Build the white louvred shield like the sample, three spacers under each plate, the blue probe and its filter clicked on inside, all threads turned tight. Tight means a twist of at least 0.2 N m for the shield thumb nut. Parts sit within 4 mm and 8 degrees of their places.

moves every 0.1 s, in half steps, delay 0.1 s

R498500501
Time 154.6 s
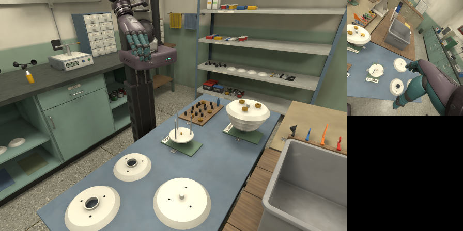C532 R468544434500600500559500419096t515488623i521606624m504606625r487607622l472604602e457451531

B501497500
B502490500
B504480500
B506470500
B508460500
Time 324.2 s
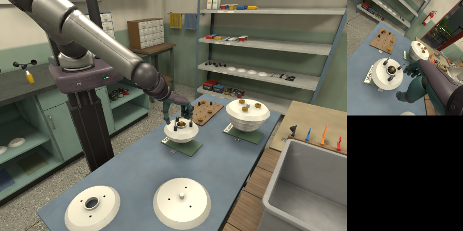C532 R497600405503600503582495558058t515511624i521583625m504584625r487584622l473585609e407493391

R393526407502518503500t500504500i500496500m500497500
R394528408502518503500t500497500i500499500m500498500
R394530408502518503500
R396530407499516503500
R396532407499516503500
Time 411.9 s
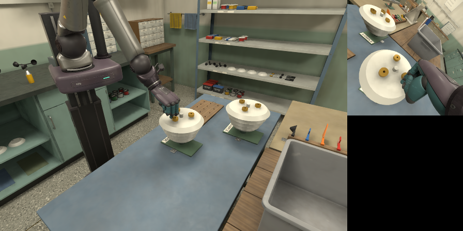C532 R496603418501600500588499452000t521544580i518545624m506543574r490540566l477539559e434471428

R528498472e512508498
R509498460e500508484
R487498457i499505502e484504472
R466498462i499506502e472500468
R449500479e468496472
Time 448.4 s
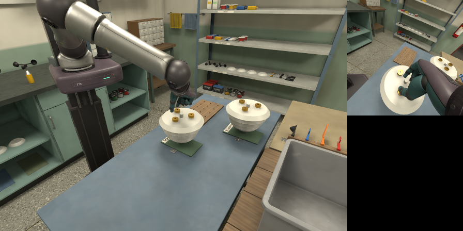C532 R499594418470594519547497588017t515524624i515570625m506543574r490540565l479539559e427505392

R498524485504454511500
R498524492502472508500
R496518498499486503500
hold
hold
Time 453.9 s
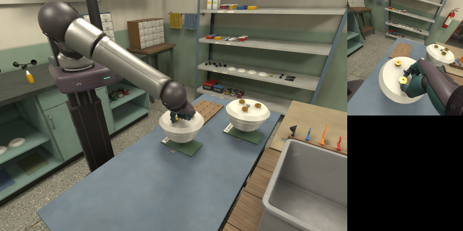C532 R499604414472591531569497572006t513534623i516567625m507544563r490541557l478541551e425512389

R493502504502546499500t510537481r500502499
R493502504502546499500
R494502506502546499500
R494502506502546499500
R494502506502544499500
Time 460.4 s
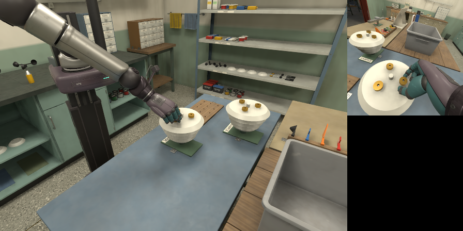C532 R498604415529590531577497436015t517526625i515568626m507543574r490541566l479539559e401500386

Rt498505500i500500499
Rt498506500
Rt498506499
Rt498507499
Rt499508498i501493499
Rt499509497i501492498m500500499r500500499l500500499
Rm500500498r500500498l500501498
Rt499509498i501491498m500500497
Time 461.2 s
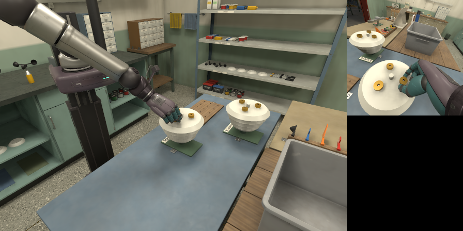C532 R498605415529590531577497436009t517531624i515568625m507544573r490541565l478539558e401501386

R498502501497504499500t499510497i501491498r500500498
R498502501497516499500t499511497i501490498m500500498l501500499
R498502501499528498500t499512496i501488497r500500498
R498502504499538498500t499513496i502487497m500500499l500500499
R498502504500542500500t500514496i502486497m500500499l500500499
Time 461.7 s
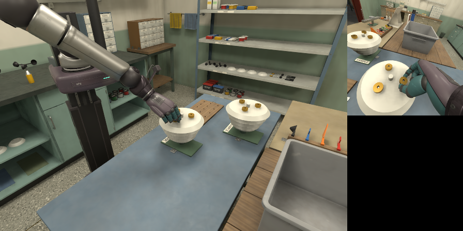C532 R498605415533590527568496427009t516531624i515567625m507544570r490541562l479540557e403502386

R498502504500544500500t500516495i502486496m500500499l500500499e537524497
R498502504500546500500t502516495i502485495m500500499r500501499
R498502504498546501500t503517495i502484495m500500499
R498502504498546501500t504518494i502483494l500500499
R498502504497546499500t505520494i502482494m500500499r500500499
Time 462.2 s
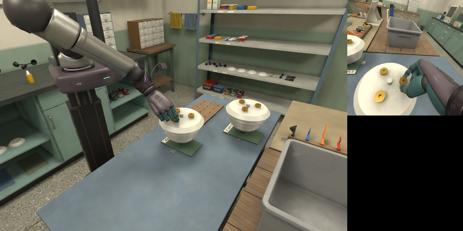C532 R498604415539591515542497409008t513532624i516566625m507544569r490542561l479540555e411505386

R498504504499546498500t507521494i502481494l500501499e557530507
R498504504499546498500t508521493i502480493m500500499
R500504504500546500500t510522492i503478492
R503504505498544501500t509523491m500500499r499500499
R505504504498544501500
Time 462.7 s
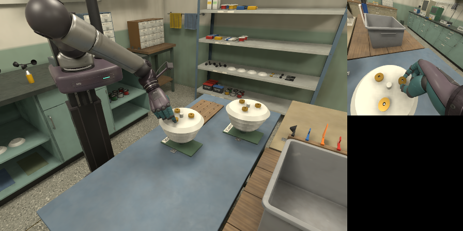C532 R497604415542591502511497401006t512534623i516566625m507544568r490541560l478541554e422510388

R505504504498546501500t510524491i504476492m500500499l501500499e556530514
R506504503499546498500t511525491i503475491r500501499
R506504503499546498500t513525490i503473489m500500499
R506504503499546498500t514526489l500500499
R510504501499546498500t507526489i505473489r500500499
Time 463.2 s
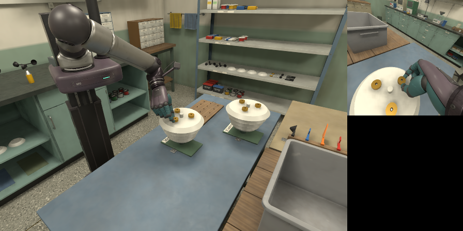C532 R497604416541591490482496402003t511536623i517565625m507544566r490542559l479541554e430514390

R513502502499546498500
R512504500500544500500t508527488i504471487m500501499
R510504501500544500500e544518525
R507504500500544500500t513527488i506469486m500501499r500501499l500501499e547506533
R509504499497542499500i504468485e543490535
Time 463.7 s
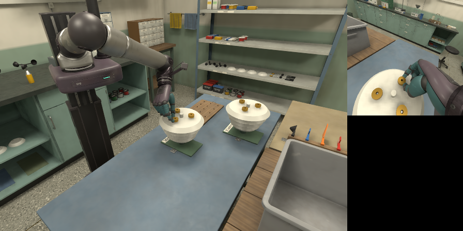C532 R497604416535591477452497412000t507540621i518565625m507545565r490542558l478541553e439519394

R509504499497530499500t512527487m500500499e533490529
R512500498t512524488i506469484r500500499
hold
R513498506501500497500t509513494i506472485m500500499
Rt509514492i506471484l500500499
Rt509515492i506470484r500501499
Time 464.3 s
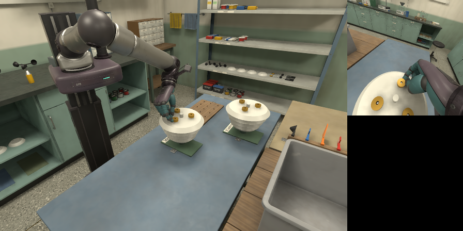C532 R496605415530591470438495422000t510557615i517557622m507546564r490542557l478542552e445517399

Rt508511494i505474486r500501500l501500500
R514496508t506494503i502489496m499500502r500500503l501499503e509488511
Rt504474508i499507501m499498505r500497505l501497505e508476514
R514494508t503466509i498514503m500497509r500497507l500499504
R514494508t504461509i498515502m500498508l500499502e509478516
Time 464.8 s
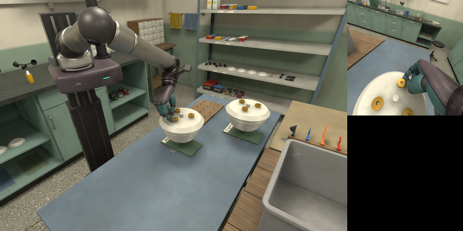C532 R496605415530591471438495422000t509555615i516559623m506545567r490541561l479539555e445516399

R514494508t507455510i499509501r500500504l500500502
R516490512t508451509i500502500m500500502r500500502
R518482515t510447508m500500501r500500502l501500502
R521472516t513445507
R523466517t515447506m500500501l500500502
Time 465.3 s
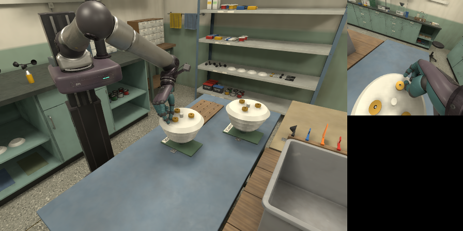C532 R495604413529591470437494422000t507544618i515571625m506544574r490540566l479539558e445512401

R524466518t519449504
Rt513489499l500500501
Rt501510500
Rt495522501
Rt494518500
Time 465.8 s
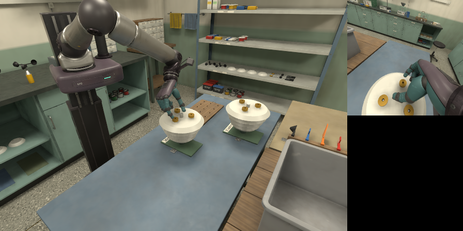C532 R499599416531591471438496421035t522507625i515571625m506544574r490540566l478539560e445510402

Rt494511500
hold
hold
R498492501500496500500t500501500
R496484500500490500500
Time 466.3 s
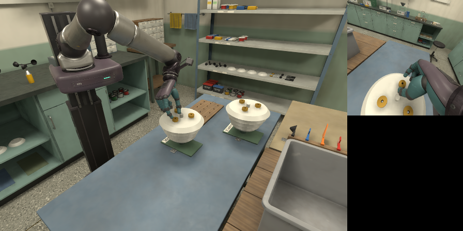C532 R499599416531591471438496421020t515522625i515571625m506544574r490540566l478539560e444509402

R496480500500480500500
R495482499500470500500
R496486498500460500500
R495490496500454500500
R495492496500452500500
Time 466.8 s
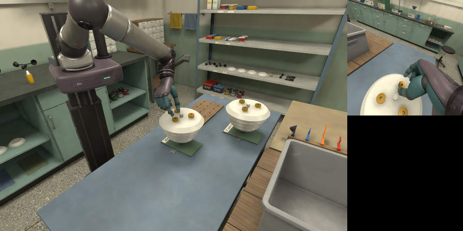C532 R499596416536591477454496411020t515522625i515571625m506544574r490540566l478539560e440505400

R494496497500452500500e451478479
R495498499500452500500
R495500499499452498500
R496498498499452498500
R495500496500450500500
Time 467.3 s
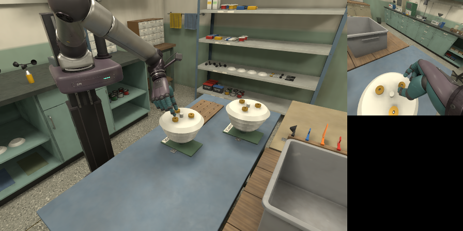C532 R498596416542591493491496400020t515522625i515571625m506544574r490540566l478539560e428499396

R495502496500450500500
R495504496500450500500e439490478
R496506498502452499500
R498504497502454499500
R496506498500458500500
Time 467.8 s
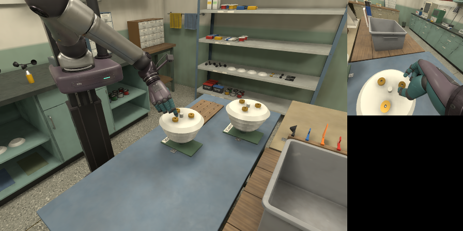C532 R498597415541591507524496403020t515522625i515571625m506544574r490540566l478539560e419496393

R496506498499464498500
R496510498500476500500
R497510499
hold
R498504501500498500500
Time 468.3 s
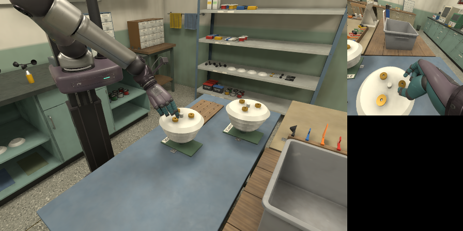C532 R498599415539591515543496410020t515522625i515571625m506544574r490540566l478539560e411496391

hold
hold
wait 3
R498510501
R498520501501500497500
R498530501
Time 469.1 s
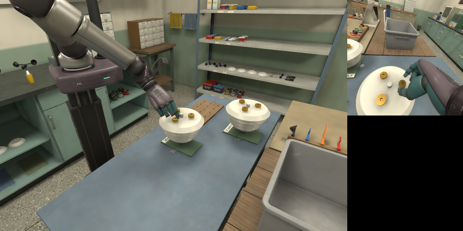C532 R498599415539591515544496410020t515522625i515571625m506544574r490540566l478539560e411496390

R497530499
R497522499
hold
hold
Rt499506500i500495500
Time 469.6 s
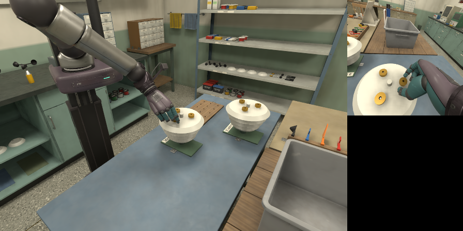C532 R498604415540590516544496410020t516523625i515571625m506544574r490540566l478539560e413502388

hold
Ri500495500
Rt498506499i500499500
Rt498506500
Rt498506500
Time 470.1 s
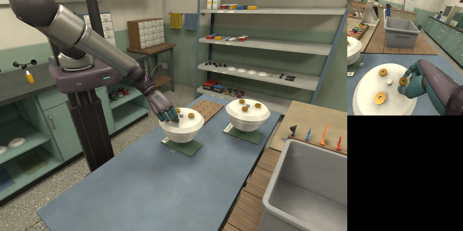C532 R498604415540590516544497410013t517527625i515567626m506544574r490540566l478539560e412502388

Rt498506500
Rt499509497i501491498m500500499r500500499
Rt501524491i504475492m500500497r500500497l500500498
R498502501t503537482i507463483l501500497
Rt503540479i507461479m500500497r500500497
Rt503540479m500500497r500500497l501501497
R498502501500504500500m500500497r500500497
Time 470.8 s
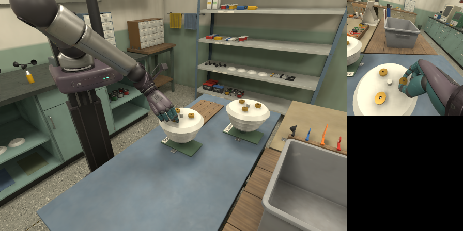C532 R498605415540590516544497410008t517532624i515565625m507544571r490540563l479539557e413502388

R498500501500516500500t504539480m500500497r500500497l500500498e515512498
R497500502500528500500m500500497r500500497l500500498
R498500504500538500500
R498502504498542501500t506539480m500500497r500501498l500501498
R497502502498544501500
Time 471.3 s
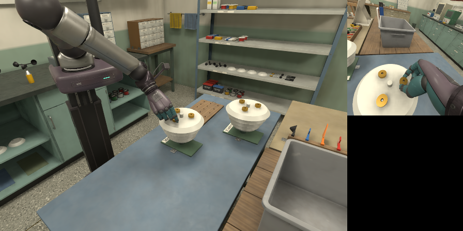C532 R498604415542590511533497406007t514532624i516565625m507544566r490540559l479540553e416504388

R497502502498544501500
R495502503498546501500m500501498r499501499l500501499e553528511
R494502501498546501500
R494504501498546501500t511538481r500501499l500501499
R492504502498546501500
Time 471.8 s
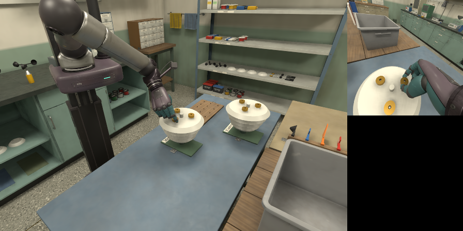C532 R499604416543590498503497400007t511533623i517566626m507545563r490541557l478542552e427508391

R492504502498546501500t514537481r500501499
R495504503497546499500
R498504501498546501500
R498504501500542500500
R497504502500532500500t516537481r500501500e528526509
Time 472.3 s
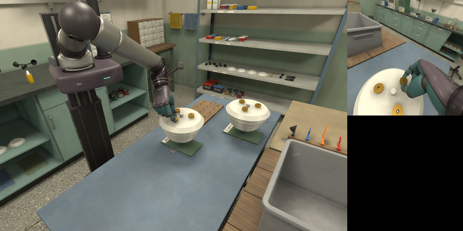C532 R498604416540590485472497404006t510534623i517566626m507545563r490542556l478542551e436512394

R496504500
Rt518537481
hold
Rt519537480
hold
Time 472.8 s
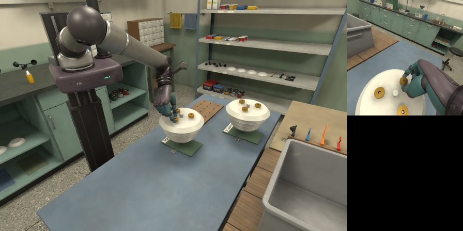C532 R499604416538590481460497408006t509534623i517566626m507545563r490543556l478542551e439515395

Rt511520493i502478492
Rt499500500i500499500
R496500498t499498500i500502500
Rt499496500i500504500
R497500499t501490500i499506499m500499503r500499502l500499501
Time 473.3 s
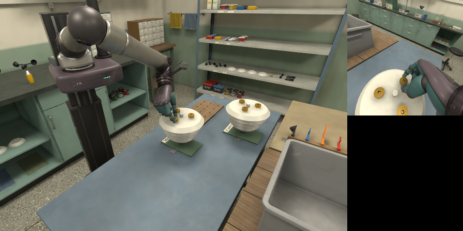C532 R498604416538590480459497409009t509532623i518568626m507545563r490543556l478542551e439515395

R497498499t504489501i498505500m500499507r500500504l501498505
R498492501t506489502i498500500m500498507r500499504l500499503
R497482502t505492501m500500506l501498503
R496474500t503498501i499498500m500500505r500497504l501498503
R496468500t501501500r500498504
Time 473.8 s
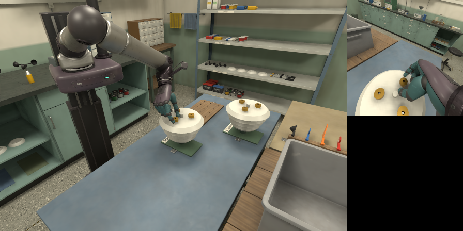C532 R498603416537590480459497409022t514520624i516572626m507543571r490542560l478540555e439514395

R497474499t501503500l500500502
R498482501r500500502l500500502
Rr500500502
Rl500500501
hold
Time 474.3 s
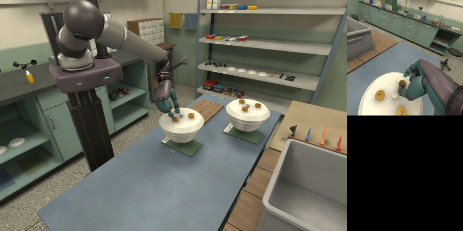C532 R498599416537590480459496409020t515522624i515571626m507543574r490540565l479538559e438511396

hold
R497494502500492500500
R497488502500484500500
R498484504500466500500
R499484505499448498500e452472484
R498486508500432500500e432466477
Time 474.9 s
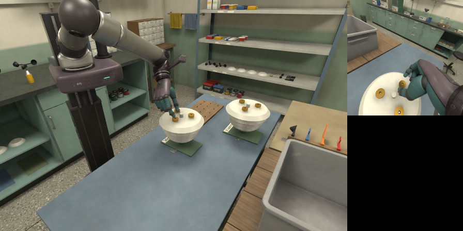C532 R499597416539591484470497405020t515522624i515571626m507543574r490540566l479538559e435509395

R498488508500424500500e418466473
R499490510500420500500e409466474
R499494510499418498500
R500494512499416498500
R499496510500416500500
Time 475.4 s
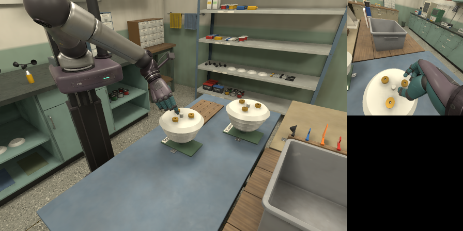C532 R499595419542591507525496403020t515522624i515571626m507543574r490540566l479538559e419502390

R502496511500416500500e408478488
R502498511500416500500
R503498510502418499500
R503498510502418499500
R506498510502418499500
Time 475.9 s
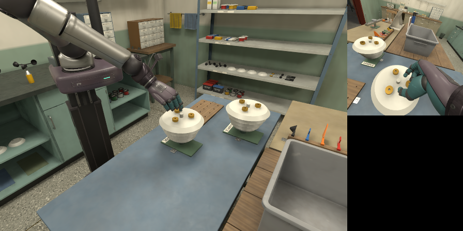C532 R500595422530591530576497435020t515522624i515571626m507543574r490540566l479538559e402496389

R507498512502416499500
R507498512502416499500
R507498512502418499500
R505500513500418500500
R504500516500418500500
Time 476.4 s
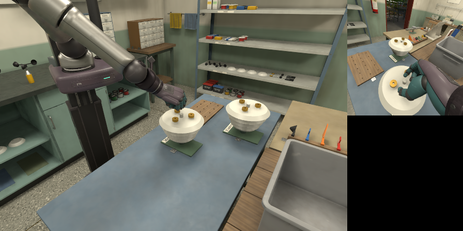C532 R501595425507590542599496490020t515522624i515571626m507543574r490540566l479538559e406489394

R505500518500416500500
R505502518500418500500
R505502518500418500500
R504502519500418500500
R504502519501418502500
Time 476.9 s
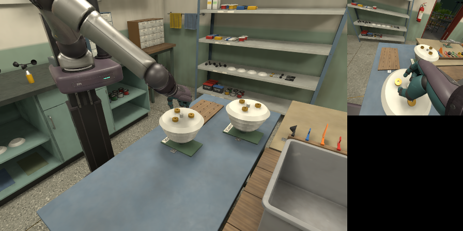C532 R501596428483591538587496549020t515522624i515571626m507543574r490540566l479538559e419493395

R504504519501418502500
R504504519501418502500
R502506520500420500500
R501504518500430500500
R500506516500442500500
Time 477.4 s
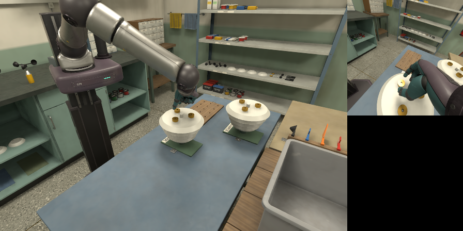C532 R502597431463590522544496589020t515522624i515571626m507543574r490540566l479538559e436504398

R499506510500462500500
R497508506500478500500
R497506502
hold
hold
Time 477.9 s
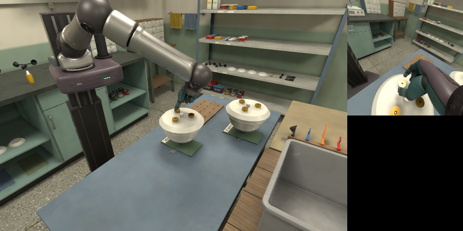C532 R502599433459590513523496597020t515522624i515571626m507543574r490540566l479538559e444509402

R498498501500500500500
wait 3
R496510500
R494522501
R496532500
R497532502
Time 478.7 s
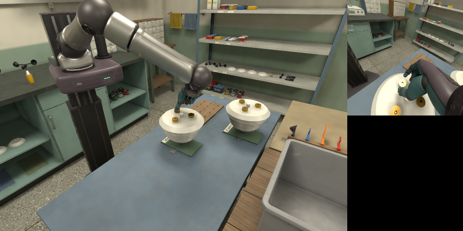C532 R502601433459590513523496597020t515522624i515571626m507543574r490540566l479538559e445510402

R498522501
hold
R496504500
Rt499504500i500494500
hold
Rt499504500i500493499
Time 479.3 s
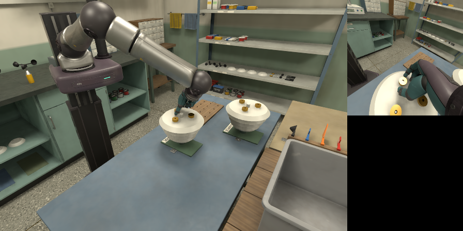C532 R502604432459590513523497597017t516523624i515568626m507543574r490540566l479538559e446512402

Rt499504500i500498499
Rt498505500
Rt498505500i500499500
Rt498506500i500499500
Rt498506500i500499500
Rt498506500i500499500
Rt499507498i501493499
Rt498509497i501491498m500500499r500501499l500501499
Rm500500498r500501498
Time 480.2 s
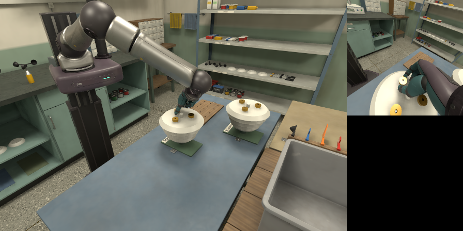C532 R502604432459590512523497597012t517528625i515567626m507543574r490540566l479539559e446512402

Rl500501498
Rm500500498r500500498
hold
hold
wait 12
R496502500502502499500t499508498i501491498
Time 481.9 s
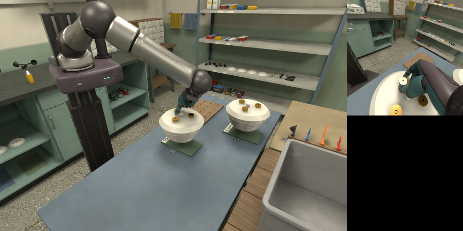C532 R502604433459590512523497597010t517530624i515566625m507543571r490541563l478540557e446512402

R496502500502514499500t499509498i502490498
R495502499502528499500t499510497i502489497m499500499r500500499l501500499
R494502497500538500500t499512497i502488497
R494502497500544500500t500513496i502487496m500500499
R492502498500544500500t501514496i502485495m500500499
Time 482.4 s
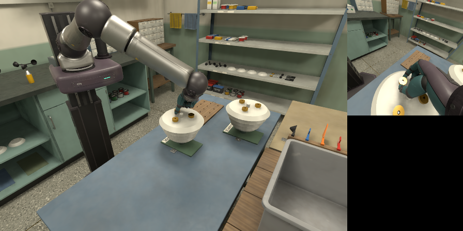C532 R502604432461590518535496594009t516530624i516565626m506544570r490541562l479540556e443511400

R492502498502546499500e460474482
R493502500502546499500t503515496i501483495m500500499r499501499l500500499
R493502500502546499500t504517495i502482494m500500499
R493502500502546499500
R493502500500546500500t504519494i503480493m500500499r500500499
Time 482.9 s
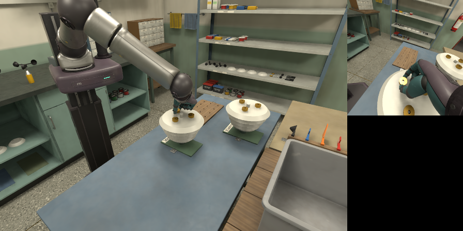C532 R502604432469591529562497578009t515531624i515565625m506544569r490541561l479540555e434505396

R493502500500546500500t504520494i503479493
R493502500500546500500t505521493i504478492m500500499r500500499l500501499
R493502500502546499500t505522493
R493502500502546499500t506523492i504477491m500500499r500501499
R492502502502546499500t506524491i503475490
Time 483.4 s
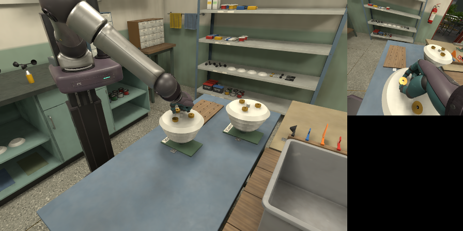C532 R501604432481591538586497551008t515531624i517565626m506544568r490541560l478541554e424499394

R492502502500546500500
R493502504500546500500t506525490i502473488m500501499r500500499l501500499
R493502504502546499500t507526490i502471488
R493502504501546497500t508527490i501470487m500500499r500500499
R492502507501546497500t509528489i499469485m500500499r500500499
